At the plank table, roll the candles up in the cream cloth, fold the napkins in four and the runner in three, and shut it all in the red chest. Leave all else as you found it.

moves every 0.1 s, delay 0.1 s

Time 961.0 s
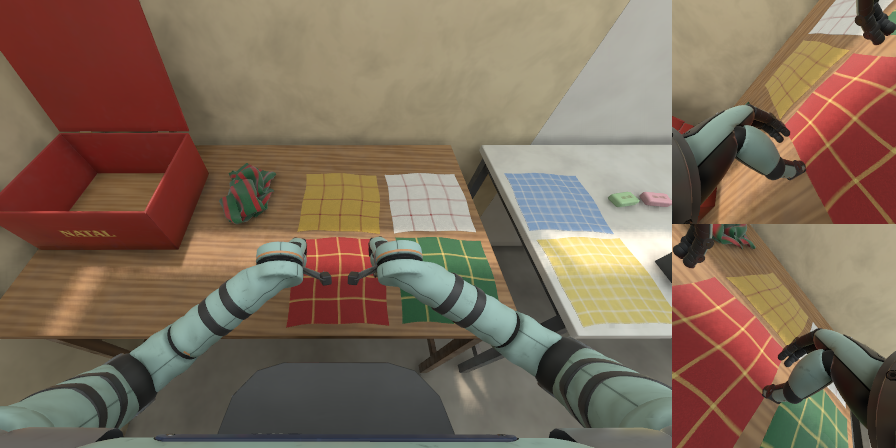C554 R524644329500600500498500600040t512513605i518566605m503565605e587612267 L480644329500600500501500400039t513487604i518435605m503434605e421617263 E500551

R500508501 L500508501
R500518503 L502519503
R500525505 L502526505
R500528505 L502529505
R500523504501501500500 L502524504
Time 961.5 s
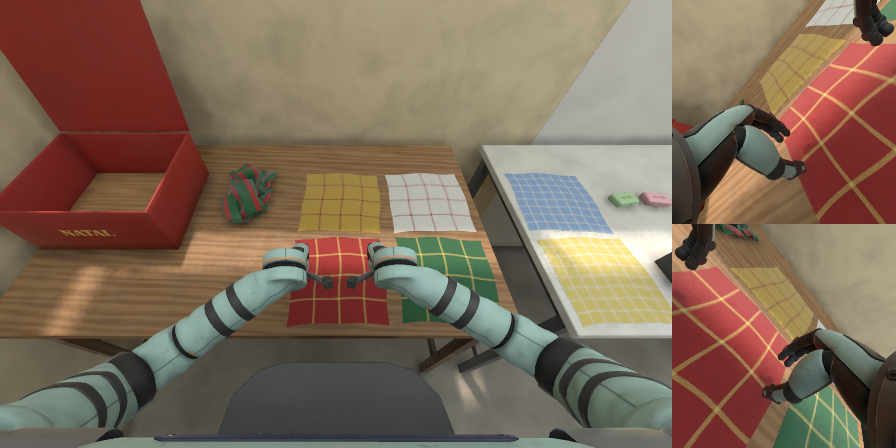C554 R524655331500600500499500600040t512513605i518566605m503565605e587613267 L481655331500600500501500400039t513487604i518435605m503434605e421617263 E500551

R500516502 L501516502
R500512500e501499502 L500511500e498498504
R500509499 L500509499
R500506500 L500507500
R500504500 L500504500
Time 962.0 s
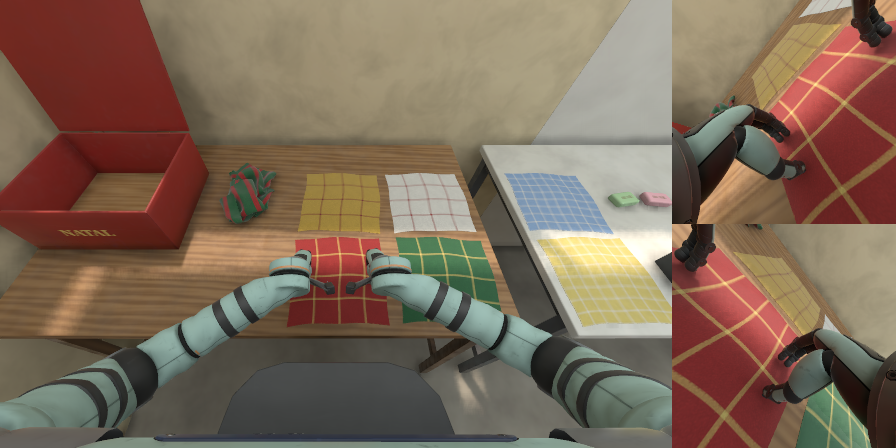C554 R524663332500600500499500600040t512513605i518566605m503565605e586613267 L482663332500600500501500400039t513487604i518435605m503434605e421616265 E500551

hold
hold
hold
R499499499 L499500499
R499501499 L499501499
R500502499 L500502499
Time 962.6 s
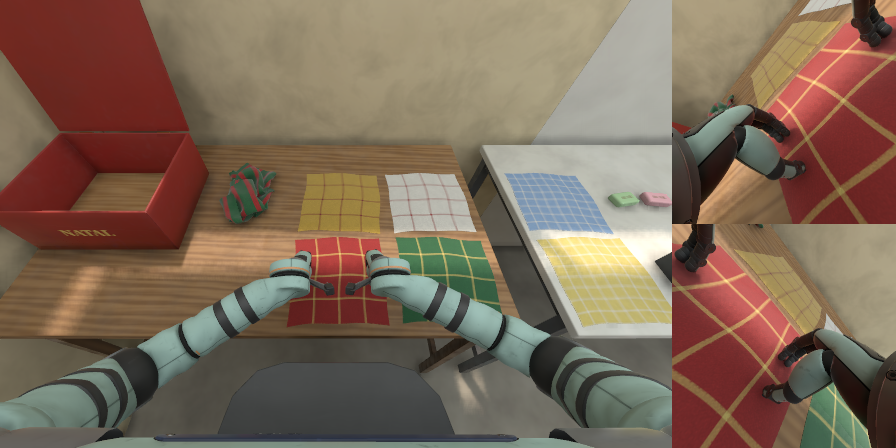C554 R524664332500600500499500600040t512513605i518566605m503565605e586613267 L481664332500600500501500400039t513487604i518435605m503434605e421616265 E500551

R500502499 L500503499
R500503499t501500500 L500504499
hold
hold
Ri500499500 Lm500501501
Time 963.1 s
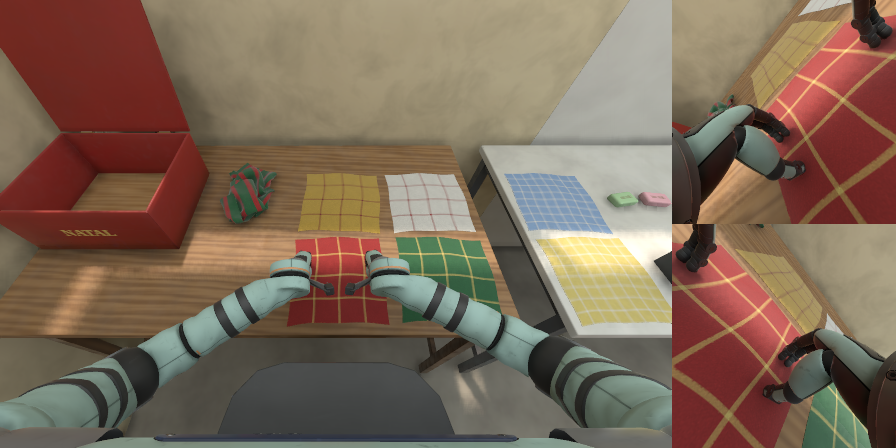C553 R524664333500600500499500600039t512513604i518566605m503565605e586613268 L481664333500600500501500400040t512487604i518435605m503434605e421616265 E500551

hold
Ri500499500 L500503499
Rt502500500
R501503500500500500500t501505500i500495500m500495500 Lt500495500i500504500m500505500
hold
R500502499i500495500 Li500505500
Rt500505500i500495500m500495500 Lt500495500i500505500m500504500
Ri500495500 Lm500504500
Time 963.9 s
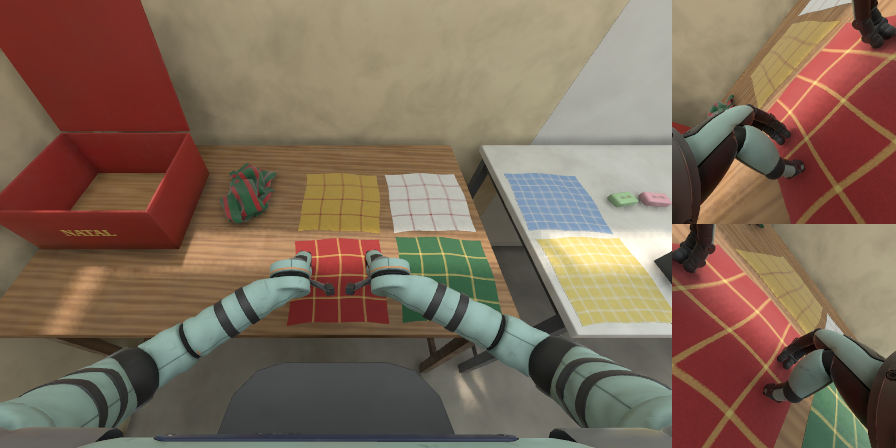C553 R524664333500600500499500600032t512515605i518561605m503560605e586613268 L482664332500600500501500400033t512485604i518439605m503439605e421616265 E500551

Rt501505500i500495500m500496500 Li500504500m500504500
R501503500t501505500i500494500m500495500 Lt501495500i500504500m500504500
Rt501505500i500494500 Li500504500m500504500
R501502500t501506500i500494500m500495500 Lt501495500i500504500m500504500
Rt500506500i500494500m500495500 L500503500t501495500i500504500m500504500
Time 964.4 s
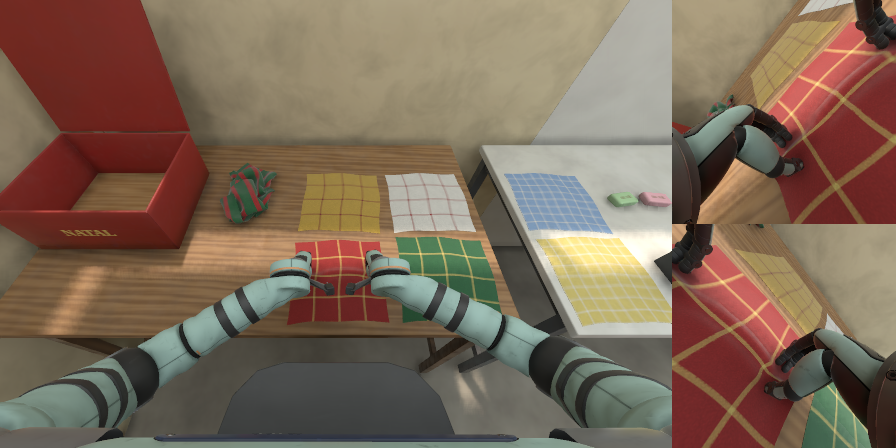C553 R524664333500600500499500600022t512519605i518555606m503553605e586613268 L482664332500600500501500400025t512482605i518444605m503445605e421616265 E500551

Rt500506500i500493500 Lt500494500i500504500m500504500
R500503500t500506499i500493499m500495500 Li500504500m500504500
Rt500507499i500493499m500495500 Lt500494500i500504500m500504500
Ri500493499 Lt501493499i500505500m500505500
Rt500505500i500495500m500495500 Lt501493499i500505500m500505500
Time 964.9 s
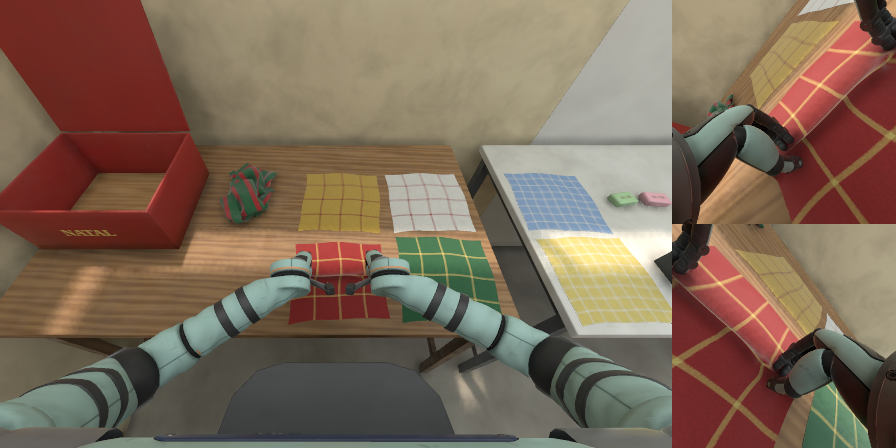C553 R524664333500600500499500600007t513525604i518546605m503546605e586613268 L482664332500600500501500400016t512479605i518450605m503451605e421616266 E500551

Rt500504500i500495500m500495500 L499502501t501493499i500505500m500505500
Rt500505500i500495499m500495500 L499503500t500495500i500505500m500505500
Rt500501500i500495499m500495500 Lt500496500i500505500m500505500
R501502500t501507498m500498499 Lt500496500i500505500m500505500
Rt502518494i499490496m501495497 Lt500495500i500505499m500505500
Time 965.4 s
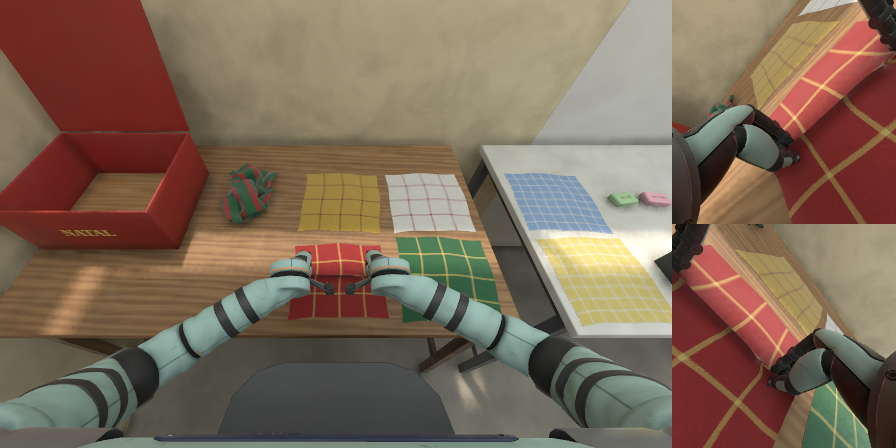C553 R524664333500600500499500600001t513526605i518540605m503541606e586613268 L482664332500600500501500400002t513472604i518457606m503458605e421616265 E500551

Rt503528489i498485492m501492495 Lt500495500i500505498
Rt503529487i497484491m501492495 Lt500495499m500501500
Ri496485492 Lt501484494i499510496m501505497
Ri497483491m500492496 Lt503475489i498516492m501508495
R501503499m502494497 Lt503472487i497518491m501509495
